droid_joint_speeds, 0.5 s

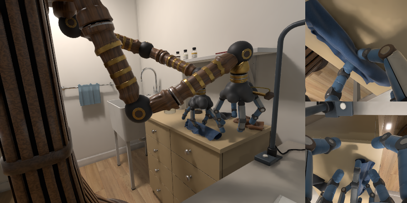R joints -5 15 33 109 5 -114 -158, 615 -408 269, 21 13 -97, -67 74 -5, 89, tips 0 -54 179, 54 0 179, 0 54 179, -54 0 179. L joints -5 74 -111 67 82 -65 -103, 626 -191 185, 0 0 -100, 100 0 0, 13, tips 0 18 177, 140 0 161, 0 -15 176, -140 0 161. Torso joints 464. Base. Camera 0 -781 494, 48 86 -18, 86 -50 -7

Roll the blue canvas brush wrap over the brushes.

[0.00, 0.00, 0.00, 0.00, 0.00, 0.00, 0.00, 0.54, 0.000, 0.000, 0.000, 0.000, 0.000, 0.000, 0.000, 0.000, 0.000, 0.000, 0.000, 0.000, 0.01, 0.01, 0.00, 0.02, -0.02, 0.00, 0.00, 1.00, 0.000, 0.000, 0.000, 0.000, 0.000, 0.000, 0.000, 0.000, 0.000, 0.000, 0.000, 0.000, 0.000, 0.000, 0.000, 0.000]
